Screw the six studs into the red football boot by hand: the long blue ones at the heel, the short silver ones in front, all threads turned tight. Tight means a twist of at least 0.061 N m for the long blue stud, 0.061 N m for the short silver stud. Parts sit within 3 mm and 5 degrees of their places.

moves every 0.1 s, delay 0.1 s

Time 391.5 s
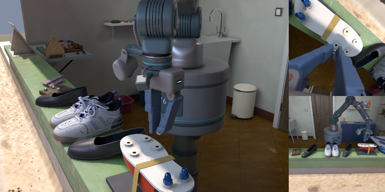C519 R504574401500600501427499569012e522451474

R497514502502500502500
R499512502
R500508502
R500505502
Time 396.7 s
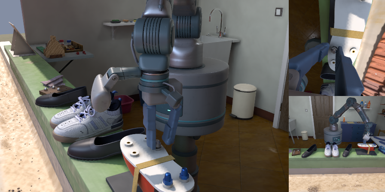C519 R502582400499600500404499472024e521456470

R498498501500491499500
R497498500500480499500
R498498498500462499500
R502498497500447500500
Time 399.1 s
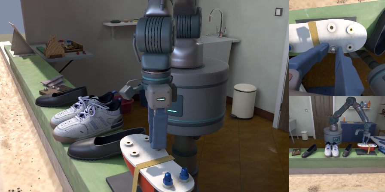C519 R503582403500600500477500597024e521454472

R497499498500456500500
R500499498500472500486
R501500500500486500500
R500500501
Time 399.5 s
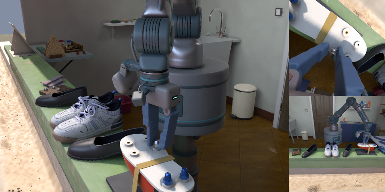C519 R503583402500600500428500570022e521455471

R500500501
R500500501499501500496
hold
hold
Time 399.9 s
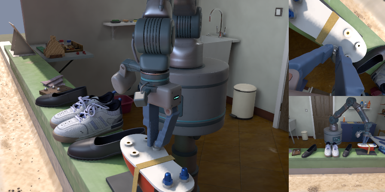C519 R503583402499600500427500569012e521455471

hold
hold
R500500502500512499500
R501500503500526500500
R502500503500542500500
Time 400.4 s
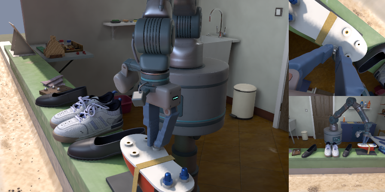C519 R503583402500600500435500576012e521455471

R503500503500554500500
R503500502499559500500
R504500501499560500500
R503500500500561501500
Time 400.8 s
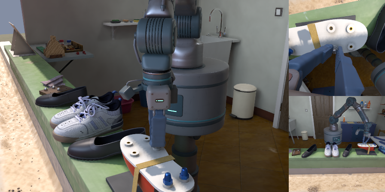C519 R504583402500600500506500600012e521455471

R503500500500561501500
R503500499499560501500
R502500498499560501500
R501500498499560500500
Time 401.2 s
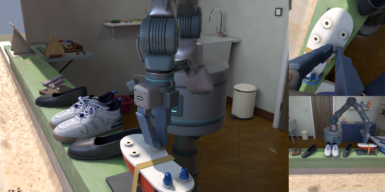C519 R506583402500600501581500559012e522455470

R501500497499560501500
R500500497500561501500
R499500497499561501500
R498500497499560501500
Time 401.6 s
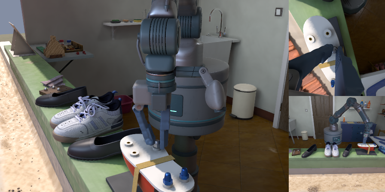C519 R506583400501600501597500476012e522456470

R497500498500560501500
R496500498500560501500
R496500499500560502500
R495500500500560502500
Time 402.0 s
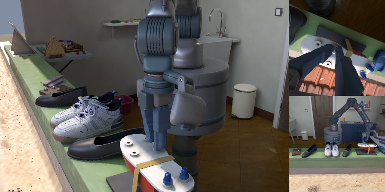C519 R505583399501600500544499410012e522457469

R495500501500561502500
R495500502500561501500
R495500503501560501500
R496500504501560501500
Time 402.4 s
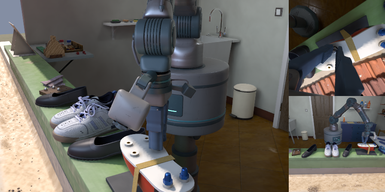C519 R503583399501600499450500413012e521457469

R496500504501558501500
R497500504501548501500
R498500504501535501512
R499499503501520500500
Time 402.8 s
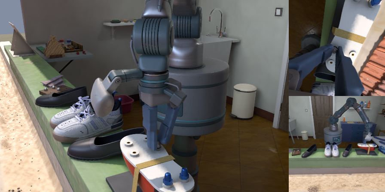C519 R502583400500600499408500461012e520456470

hold
hold
R500498502500499501500
R499498500500492500500
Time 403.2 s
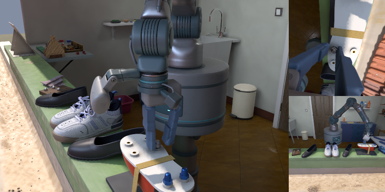C519 R502583400500600500404500471024e520456470

R498497499500481500500
R498497498500464500500
R501497497499448500500
R504498497499441499500
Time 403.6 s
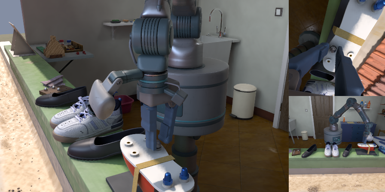C519 R502582399500600500422500438024e520457469

R505499498500439499500
R506499500500439499500
R506499502500439499500
R506499503500439499500
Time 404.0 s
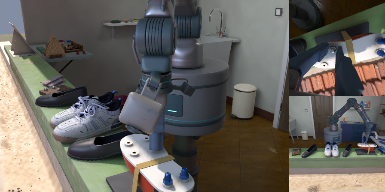C519 R504582397500600500500500400024e521457469

R505499504499439499500
R505499505499440499500
R504498505500440499500
R503498506500439499500
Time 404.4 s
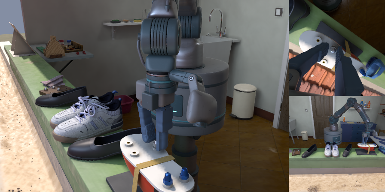C519 R506583399500600500578500437024e522456469

R501498507500439499500
R499499508500439500500
R499499507500439500500
R498499507500439499500
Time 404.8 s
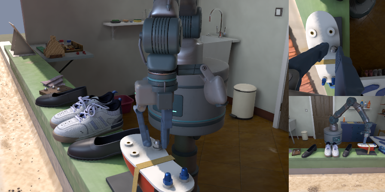C519 R507583401500600500598500521024e523455470

R496498506500440499500
R495498505500440499500
R495499505500439500500
R495499504500439500500
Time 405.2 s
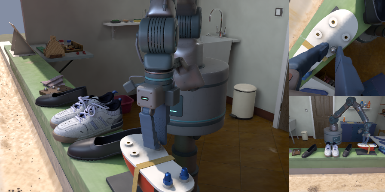C519 R505582403501600500545500589024e522454471

R495499502500439500500
R494499500500439500500
R494499499500442500500
R497499498500455500500
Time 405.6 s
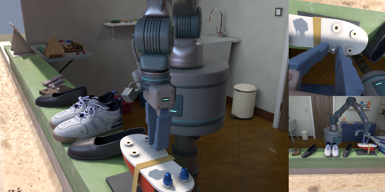C519 R503583403500600500458500591024e521454471

R500499498500470500485
R501500499500485500500
hold
R500500501
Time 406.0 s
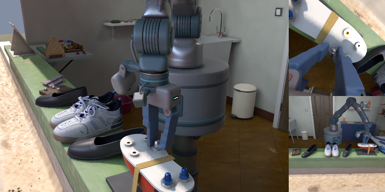C519 R503583402500600500427500569018e521455470

hold
hold
R500500502499500500496
hold
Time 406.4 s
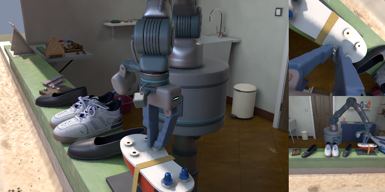C519 R503583402500600500427499569013e521455470

hold
R501500502500512500500
R501500503500526500500
R502500503499542500500
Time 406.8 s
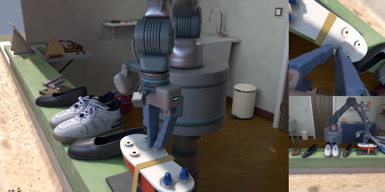C519 R503583402499600500440499580012e521455470

R503500503499554500500
R504500502499559500500
R504500501500560500500
R504500500500560500500
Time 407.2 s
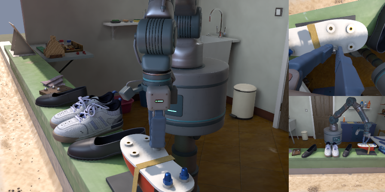C519 R504583402500600500507500600013e521455471

R504500499499560501500
R503500498499560501500
R502500498499560500500
R502500497499560500500
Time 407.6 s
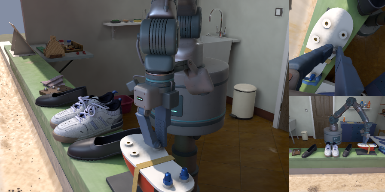C519 R506583402500600501581500559013e522455470

R501500497499560501500
R500500496499560501500
R499500496500560501500
R498500497500561501500
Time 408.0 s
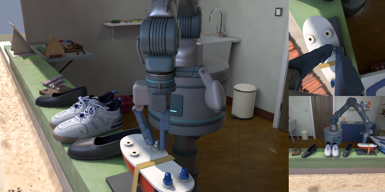C519 R506583400501600500597499476013e522456470

R497500497500561502500
R496500498500560502500
R495500499499560502500
R495500500499560502500
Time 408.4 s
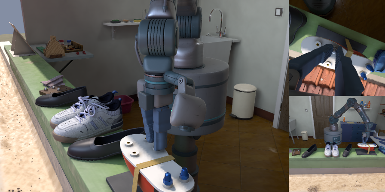C519 R505583399501600500534500406012e521457469

R495500500500560502500
R495500502501560501500
R495500503501560501500
R495500504501560501500
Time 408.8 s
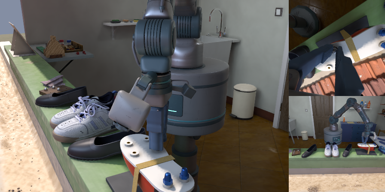C519 R504583399501600500459500409012e521457469

R496500504501558501500
R497500504501548501500
R498500504501535501511
R498500503501520501500
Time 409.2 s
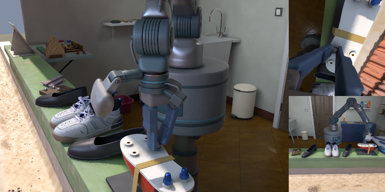C519 R502583399500600499406500466014e520456470

hold
hold
R499499502500499500500
R498499501500492500500
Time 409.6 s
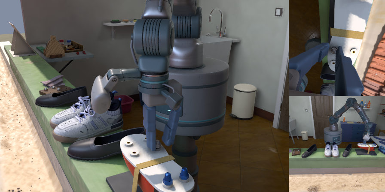C519 R502583400500600500404500472023e520457469

R497498500500481500500
R499498498500463500500
R502497497500448499500
R505498497500441499500
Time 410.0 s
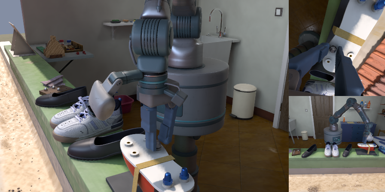C519 R502583398500600500429500429023e520457469

R505498499499440499500
R505499501499439499500
R505498501500439499500
R506499502500439500500
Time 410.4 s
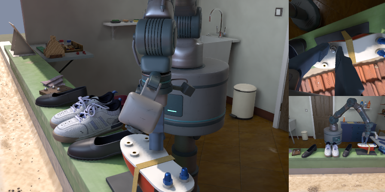C519 R504583398500600500500500400023e521457469

R506499503499439499500
R505498505500439499500
R503498506500440499500
R503498507500440499500
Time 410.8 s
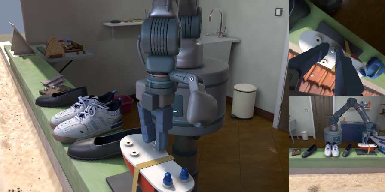C519 R506583399500600500578500437023e522457469

R501498507500439499500
R500498507500439499500
R499499507500439499500
R498499507500439499500
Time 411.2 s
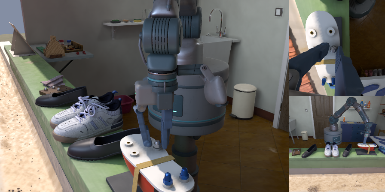C519 R507583401500600500595500532023e523455471

R497499507500439500500
R495499505500440500500
R495498504500440500500
R494498503500439499500
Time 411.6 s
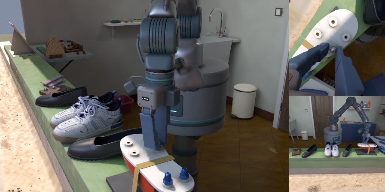C519 R505583403500600500545500589023e522454471

R494498502500439499500
R494499501500439500500
R495499500500442500500
R498499498500454500500
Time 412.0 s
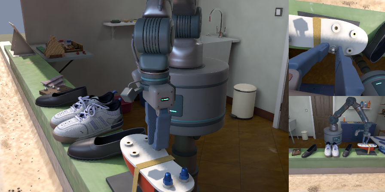C519 R503583403500600500458500591023e521454471

R500499497500470500486
R501500499500485500500
R500501501
hold
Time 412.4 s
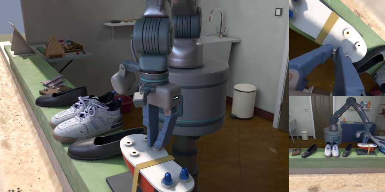C519 R503583402500600501427500568012e521455470

R500501501499501500500
R500501501499501500497
R500501501499501500497
R500501501499501500497
hold
